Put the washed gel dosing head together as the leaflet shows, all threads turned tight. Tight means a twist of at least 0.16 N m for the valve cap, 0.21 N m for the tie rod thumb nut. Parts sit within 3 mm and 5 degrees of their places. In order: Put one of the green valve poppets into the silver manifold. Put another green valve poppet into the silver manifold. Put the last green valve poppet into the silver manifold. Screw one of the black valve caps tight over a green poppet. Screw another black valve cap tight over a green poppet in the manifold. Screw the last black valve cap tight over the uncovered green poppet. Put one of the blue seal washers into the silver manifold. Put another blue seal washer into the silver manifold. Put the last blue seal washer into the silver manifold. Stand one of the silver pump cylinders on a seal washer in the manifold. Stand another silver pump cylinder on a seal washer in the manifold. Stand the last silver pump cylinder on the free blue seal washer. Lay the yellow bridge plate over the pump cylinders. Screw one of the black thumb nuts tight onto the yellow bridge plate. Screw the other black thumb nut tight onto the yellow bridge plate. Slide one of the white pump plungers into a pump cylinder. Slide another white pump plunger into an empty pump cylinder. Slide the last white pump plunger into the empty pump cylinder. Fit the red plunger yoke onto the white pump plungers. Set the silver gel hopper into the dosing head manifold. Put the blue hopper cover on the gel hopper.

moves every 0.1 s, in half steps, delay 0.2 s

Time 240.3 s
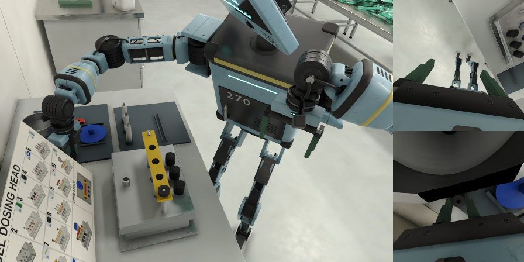C541 R402699434500600500527500596030e428629505 L563624386500600500415500552110e634590362

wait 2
R500480500
R502456500
R510424499500496500500
R520406499500492500500e497462510
R535396496500482500500e497462508
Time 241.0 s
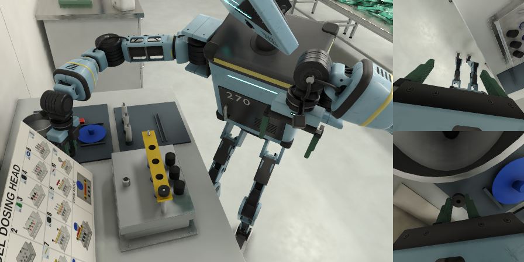C541 R403691434500600500525500597030e427627507 L563624386500600500415500552110e634590362

R549404498502474498500e499470508
R565414496502470500500
R577420494500468500500
R588432493500468500500
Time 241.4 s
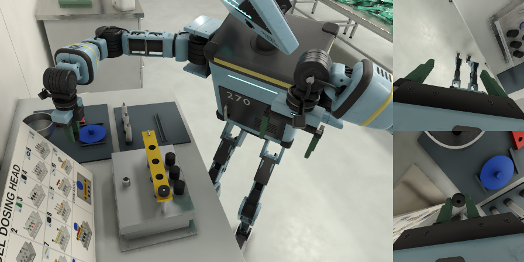C541 R415667433499600500506500600030e427620509 L563624386500600500415500552110e634590362

R596442492500468498500
R604454491500468498500
R606462489500470498500
R608468492500470500500e500484470
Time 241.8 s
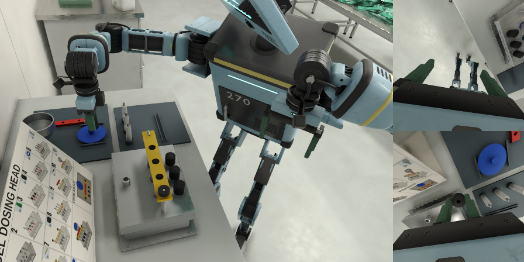C541 R433656431499600499485500599030e427617507 L563624386500600500415500552110e634590362

R610472490500468500500e501482462
R610476492502468498500e504482450
R606480489500470498500
R592498492500476498500
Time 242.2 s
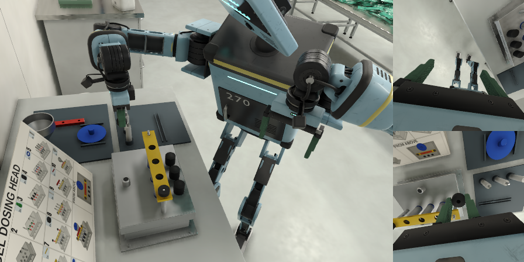C541 R456650429499600500462500593030e427613499 L563624386500600500415500552110e634589362

R571512495500484498500
R539518497500492498500
R512520500
R500516500500500500500
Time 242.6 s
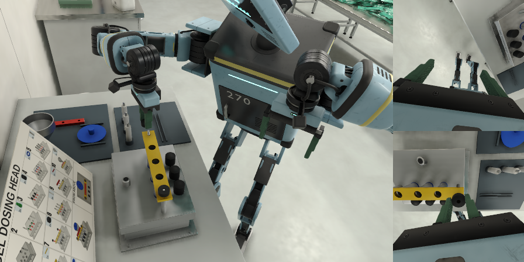C541 R471651428500600500451500587030e428613491 L563624386500600500415500552110e634589362

R500510498
R500506498
hold
hold
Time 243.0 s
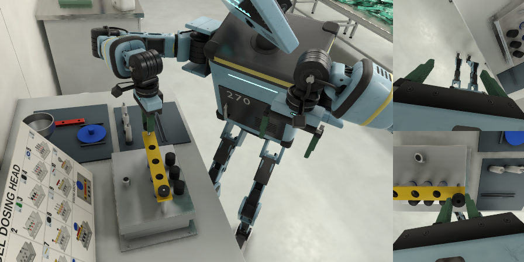C541 R471654428500600500450500587030e428614491 L563624386500600500415500552110e634589362

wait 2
R502502500
R502506500
R502508500
R500508500
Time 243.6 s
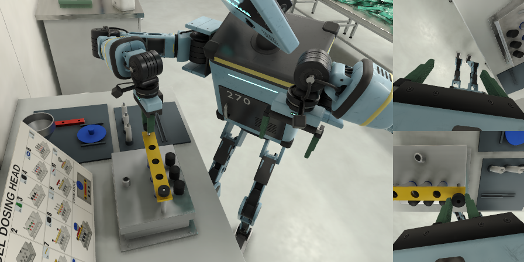C541 R472654428500600500451500587030e428614491 L563624386500600500415500552110e634589362

R500510500
R500510500
R500512500
R500514498
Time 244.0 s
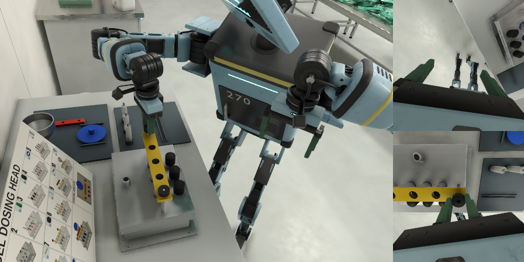C541 R472656428500600500451500587030e428615491 L563624386500600500415500552110e634589362

R500516498
R500508500
R502504498
R502502498
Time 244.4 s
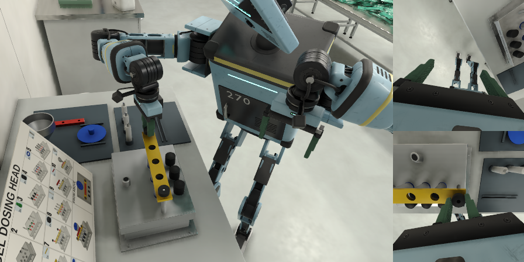C541 R471658428500600500450500587030e428616491 L563624386500600500415500552110e634589362

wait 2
R502502498500544500500
R502502498500586498500e500490502
R502502498500604498500
R502502498500608498500
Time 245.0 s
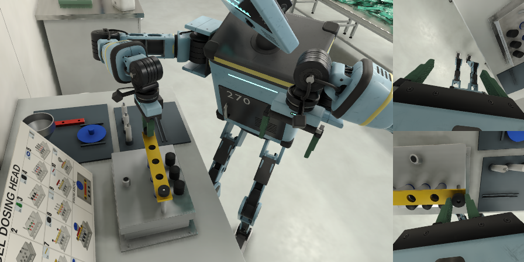C541 R471658428500600500479500598030e428615491 L563624386500600500415500552110e634589362

R502502498500608498500
R502502498500590498511
R502502496500516498500
R502502498500436500500e500502498
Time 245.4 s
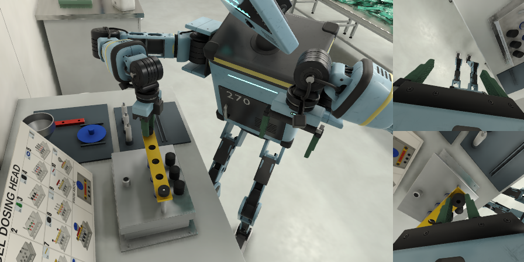C541 R471658428499600500550501587034e428615491 L563624386500600500415500552110e634589362

R500500500500396500500
R500500502500388500500
R500500500500388500500e500500500
R500500500498388502500
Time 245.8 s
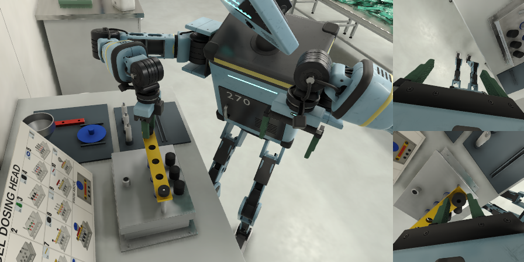C541 R472658428500600500501500600041e428616491 L563624386500600500415500552110e634590362

R500498500498386502500
R500500500500386500500
R500500498500388500500e500502498
R500502500500386502500
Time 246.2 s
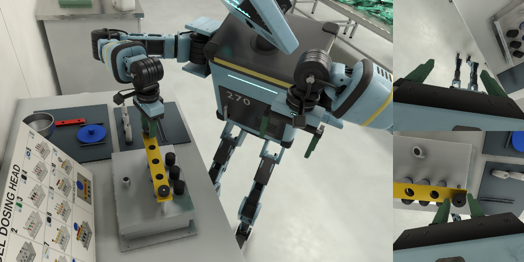C541 R472658428500600500420500560041e428617491 L563624386500600500415500552110e634589362

R500500500500386502500
R500500500500388502500
R498500500498388502500e500502502
R500500500500388500500
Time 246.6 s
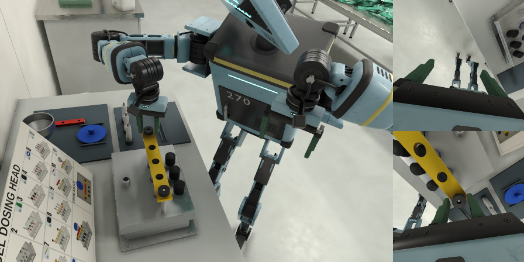C541 R472658428500600500402500480041e428618490 L563624386500600500415500552110e634589362

R500500500500386500500
R500500500500386502500
R500500500498388502500e500498502
R500500500498388502500
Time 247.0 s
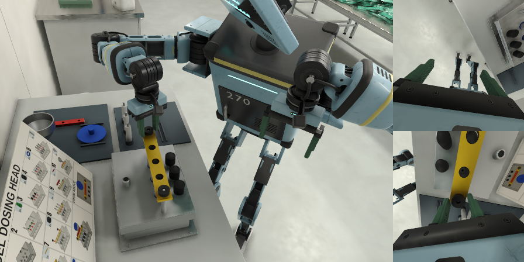C541 R472658428500600500441500419041e428619490 L563624386500600500415500552110e634589362

R500500500500388502500
R500500500500388502500
R500500500500388500500
R500500502500388500500e500500502
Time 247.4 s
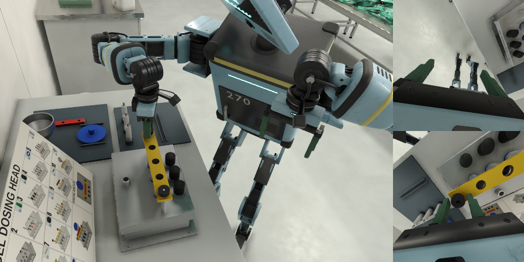C541 R472658428500600500520500402041e428620490 L563624386500600500415500552110e634589362

R500500500500386502500
R500500500498386502500
R500500500498388500500
R498500500500402500480e500500500
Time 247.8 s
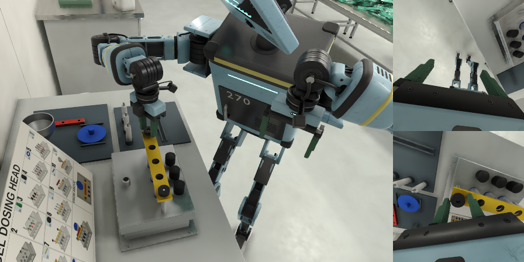C541 R472658428500600500591500458041e428620490 L563624386500600500415500552110e634589362

R500500500500480500500
R500500500500564500500
R500500500500606500500
R502500500500612498500e500494502
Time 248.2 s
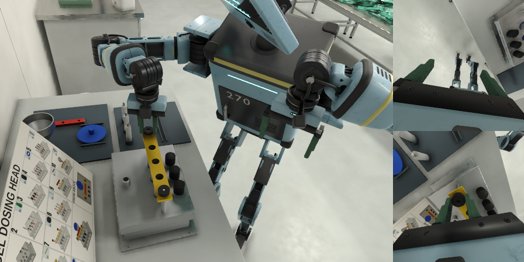C541 R472658428500600500599500484031e428621490 L563624386500600500415500552110e634589362

R502500500500612498500
R502500500500614498500
R502500500500614498500
R502500498500612498500e500492500
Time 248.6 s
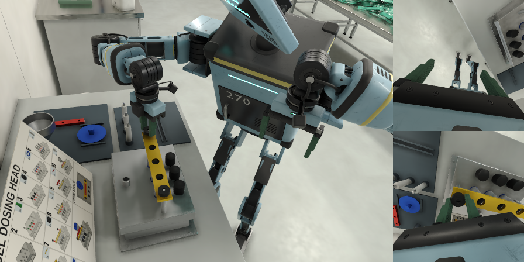C541 R471658428499600500555500416030e428620490 L563624386500600500415500552110e634589362

R504500499501612496500
R504500499501612496500
R504500499501612496500
R502500496500612498500e500492500
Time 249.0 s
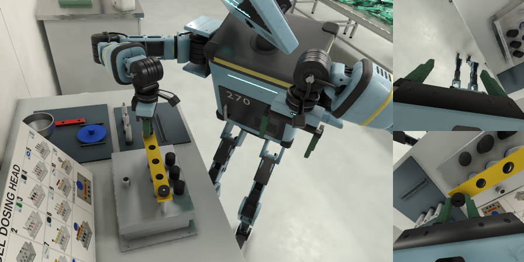C541 R471658428499600500475500403030e428619491 L563624386500600500415500552110e634589362

R502500496500614498500
R502500496501614496500
R502502496499614496500
R502500496499612496500e499492504
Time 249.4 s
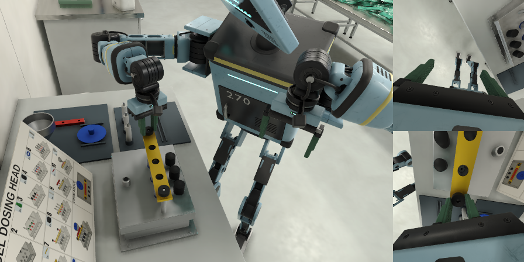C541 R471658429499600500411499454030e428618491 L563624386500600500415500552110e634589362

R501500494499612496500
R501500494498614498500
R501500494498614498500
R501500496498614498500
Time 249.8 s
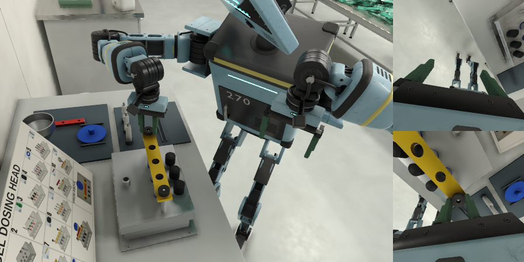C541 R472658429499600501406499535030e428617491 L563624386500600500415500552110e634589362

R501500496498614498500e499492504
R499500496498614498500
R499500496498612498500
R499500496498612498500
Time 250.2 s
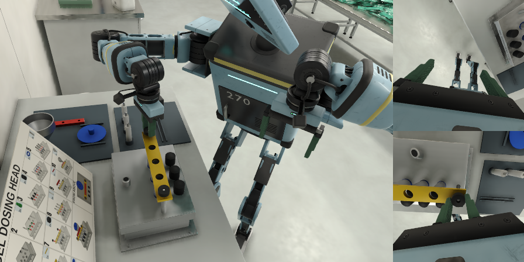C541 R472658428499600501473499596030e428616491 L563624386500600500415500552110e634589362

R498500498498614498500e499494506
R498500498498608498500
R498500498498568500500
hold
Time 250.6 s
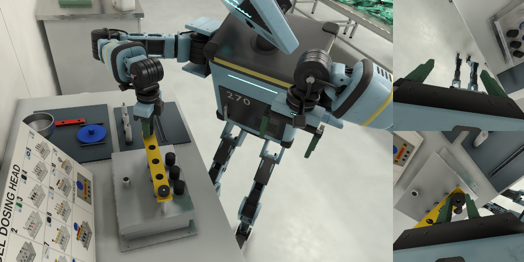C541 R472659428500600501544499590030e428615491 L563624386500600500415500552110e634590362

R500500498498504500500
hold
hold
hold
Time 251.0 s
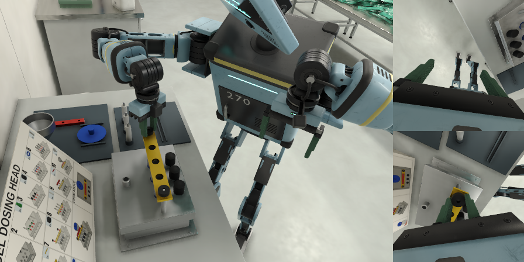C541 R472659428500600500561500579030e428615491 L563624386500600500415500552110e634589362

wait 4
R500502498498454500511
R500502498498406502500e500502500
R498502498498388502500
R500500500500386502500
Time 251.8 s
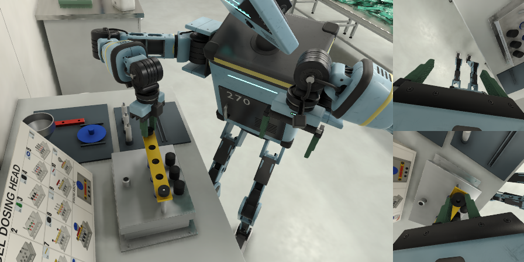C541 R472659428500600500532500595041e428615491 L563624386500600500415500552110e634590362

R500500500500386500500e500502500
R500500500500388500500
R500500500500388502500
R500500500500386502500
